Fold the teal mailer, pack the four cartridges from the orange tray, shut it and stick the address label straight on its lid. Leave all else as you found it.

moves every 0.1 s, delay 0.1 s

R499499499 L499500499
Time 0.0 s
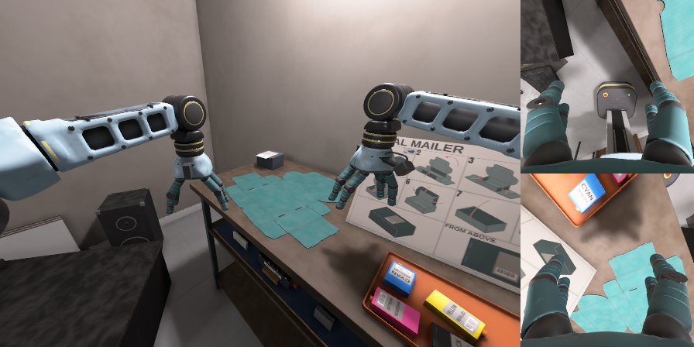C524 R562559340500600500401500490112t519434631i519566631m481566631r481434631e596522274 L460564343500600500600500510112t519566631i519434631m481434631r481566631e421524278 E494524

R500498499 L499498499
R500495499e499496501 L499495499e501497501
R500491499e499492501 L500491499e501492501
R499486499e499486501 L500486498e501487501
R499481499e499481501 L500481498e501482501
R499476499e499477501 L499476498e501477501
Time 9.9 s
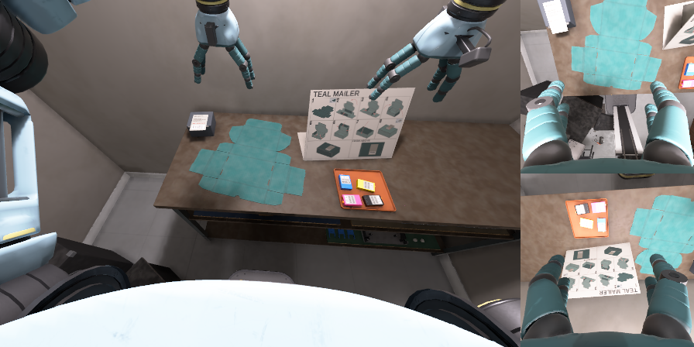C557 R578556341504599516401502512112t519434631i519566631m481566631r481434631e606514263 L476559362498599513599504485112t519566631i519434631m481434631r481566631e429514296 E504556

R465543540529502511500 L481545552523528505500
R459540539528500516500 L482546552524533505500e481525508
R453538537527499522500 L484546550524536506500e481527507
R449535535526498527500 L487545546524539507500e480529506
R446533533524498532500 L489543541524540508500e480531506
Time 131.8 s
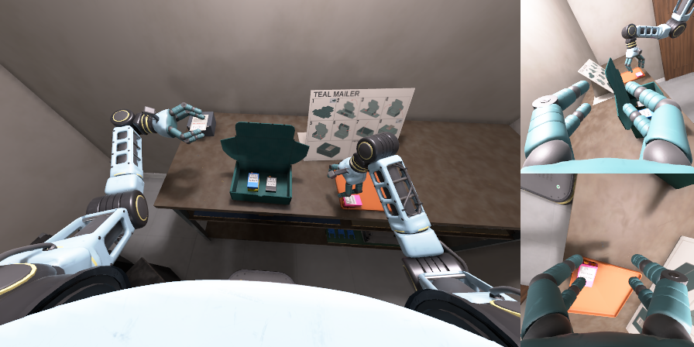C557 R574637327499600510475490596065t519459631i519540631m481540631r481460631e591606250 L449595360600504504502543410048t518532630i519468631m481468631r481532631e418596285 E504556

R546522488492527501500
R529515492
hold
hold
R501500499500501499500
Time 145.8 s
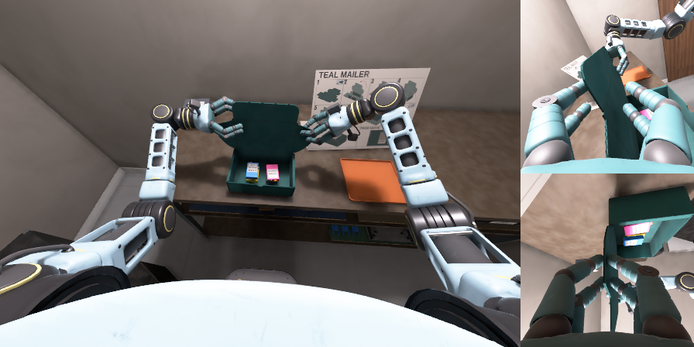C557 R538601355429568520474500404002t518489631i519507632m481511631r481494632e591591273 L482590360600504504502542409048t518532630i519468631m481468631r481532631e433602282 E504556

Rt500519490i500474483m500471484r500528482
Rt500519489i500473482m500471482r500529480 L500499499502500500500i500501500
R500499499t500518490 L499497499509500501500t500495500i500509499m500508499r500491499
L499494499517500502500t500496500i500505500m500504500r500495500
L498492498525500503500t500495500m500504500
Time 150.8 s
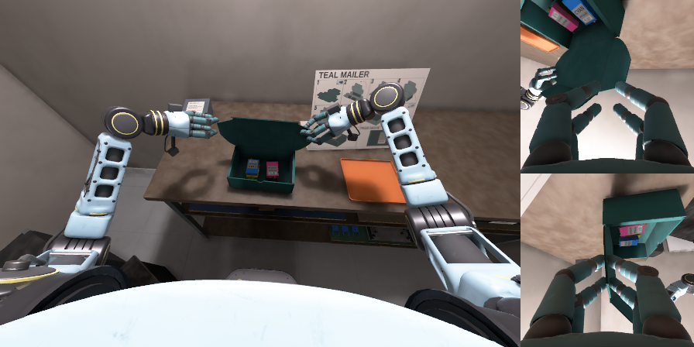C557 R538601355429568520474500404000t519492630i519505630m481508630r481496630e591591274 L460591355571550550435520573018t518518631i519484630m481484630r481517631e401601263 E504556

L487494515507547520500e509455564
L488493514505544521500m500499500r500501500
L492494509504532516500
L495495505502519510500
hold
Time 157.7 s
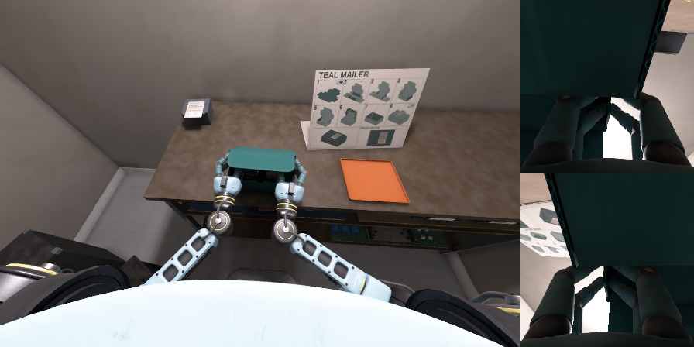C557 R525616334520493598402494519002t519489631i519508630m481508630r481490632e576616234 L475616341507493600400506508000t518509630i519496630m481494630r481507631e422615227 E504556

Rt500491500m500508501r500490499
Rt500493500m500506501r500491499
R500500498t500498500r500497500
R498500490t500502500r500501500
R496501480
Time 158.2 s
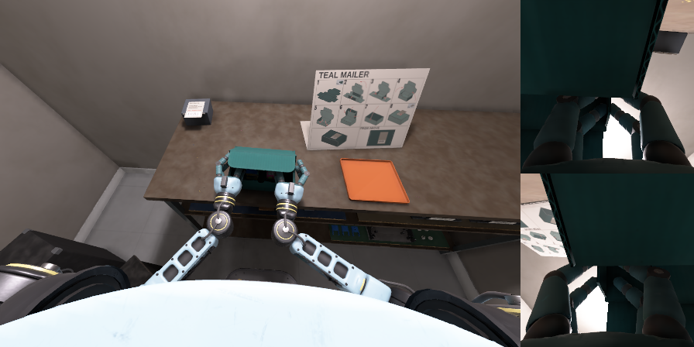C557 R525616334519493598402494519022t519479631i519518631m481517631r481480631e576616234 L475617341507493599400506508000t518509630i519496630m481494630r481507631e423615227 E504556

R494502466
R492503457499499499500
R492504459497489493500
R492504467493478487500m500502500r500499500
R491505475490468481500e560473496
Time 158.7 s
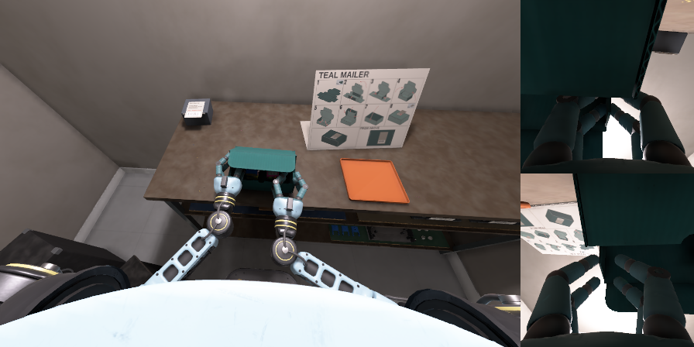C557 R522617321514495599401498514020t519482631i519518631m481517631r481482631e578615227 L475617341507493599400506508000t518509630i519496630m481494630r481507631e423615227 E504556

R489504480487464478500t500499500i500502500e562467504
R486503482485463477500r500499500e558465511
R483500483484463477500t500498500m500502500r500498500e551463519
R479496484483464478500e544464529
R476492484481464478500t500498500i500502500m500502500r500498500
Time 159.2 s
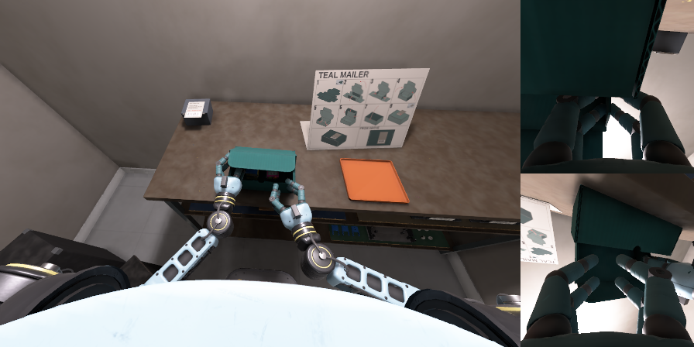C557 R516619313470516594409524466023t519480631i519520631m481520631r481480631e599604228 L475616341507493600400506508000t518509630i519496630m481494630r481506631e422615227 E504556

R472486485479464479500
R467480486478465480500t500497500i500503500m500503500r500498500
R460470488476466483500r500498500
R455460489476469486500t500497500i500503500m500503500r500497500
R453450493480474491500
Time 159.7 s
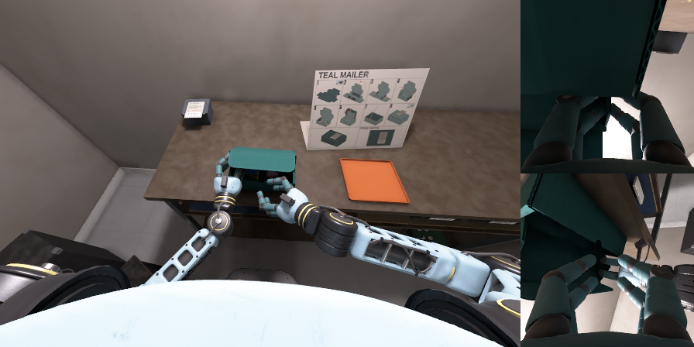C557 R503614308442551564440527424029t519477631i519523631m481523631r481478631e609592248 L475617341507493600400506508000t518509630i519496630m481494630r481507631e422615227 E504556

R454444499485479496500t500497500i500503500m500503500r500496500 Li500522486m500525484r500472482
R458443511494484499500
R463444523501486501500t500498500i500503500m500503500
R470451535508485498500
R477459542512482494500t500499500
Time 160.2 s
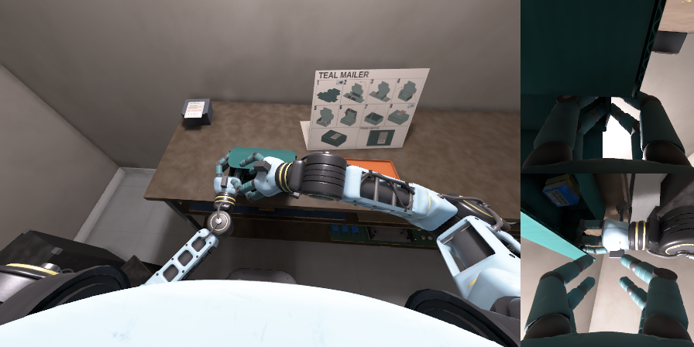C557 R487594311432561540463519409036t519474631i519526631m481526631r481474631e597585275 L475617340507493600400506508000t518509630i519496630m481494630r481506631e422615227 E504556

R484468546514481489500
R489476543513481486500
R494484530510487489500
R497491516506492493500
hold
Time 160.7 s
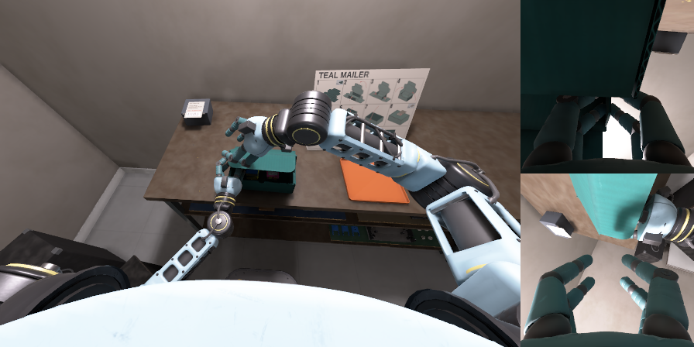C557 R482583327432565534488536408038t519473631i519527631m481527631r481473631e589573288 L475617340507493600400506508000t518509630i519496630m481493630r481506631e422615227 E504556

hold
R501500500
hold
R501502500
R502510499
R503520499501501500500
R503526500502501500500
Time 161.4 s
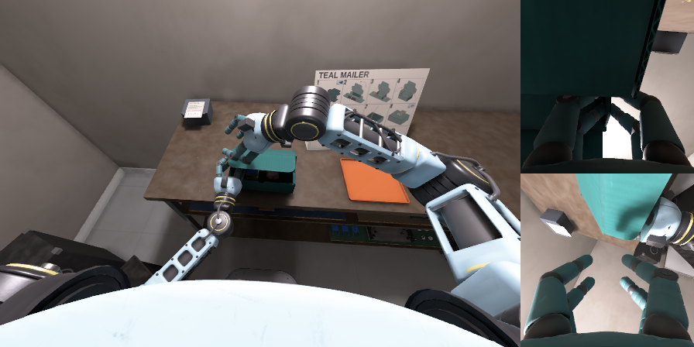C557 R482584328433566534491538408038t519473631i519527631m481527631r481473631e588572288 L475617340507493600400506508000t518509630i519496630m481493630r481506631e422615227 E504556

R502528501 Lt500487494i500517491m500520489r500478488
R501525501502500500500 Lt500496498i500506497m500507497r500492497
R501521501502500500500 L500500498t500501500i500499500m500499500r500501500
R501515501503500500500 L499501491t500503500i500497500m500497500r500503500
L499501480t500505500i500495500m500495500r500505500
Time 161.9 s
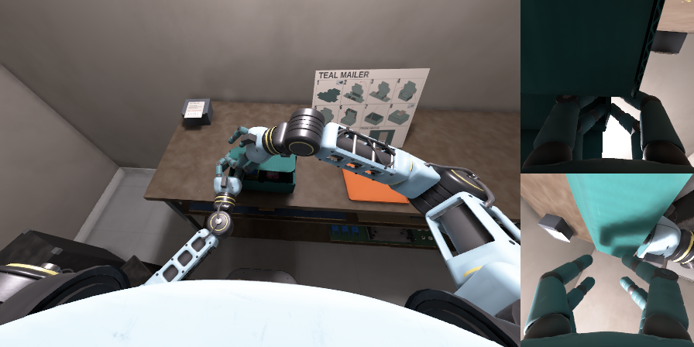C557 R482593328433565536490540409038t519473631i519527631m481527631r481473631e590577286 L475617340507493600400506508000t518510630i519495630m481492631r481507631e422615227 E504556

R500504500502500499500 L498502465t500509500i500489500m500490499r500511499
R500501499 L495501456502500502500t500510501i500490501m500491500
Ri500500501 L485498464507503513500t500504501m500494500r500506500
L473493480513506526500t500499501
L461487498516508538500i500498500
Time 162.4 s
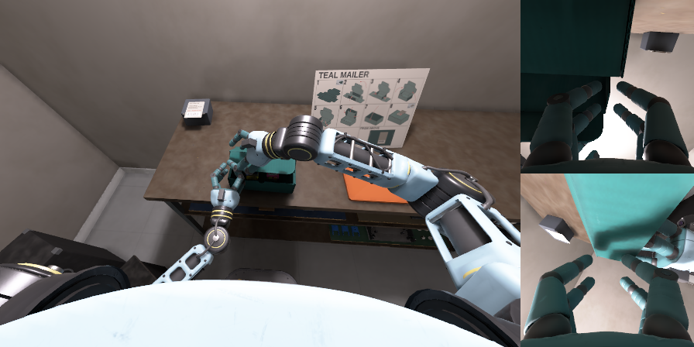C557 R482596328433565537490542410038t519473631i519527631m481527631r481473631e590578285 L473617329508492599400503508020t518521631i519484631m481482631r481518631e416611220 E504556

L454484510515507545500
L453482517513505548500i500499500
L456483522512503549500
L464487527512501549500
L472491532513500549500
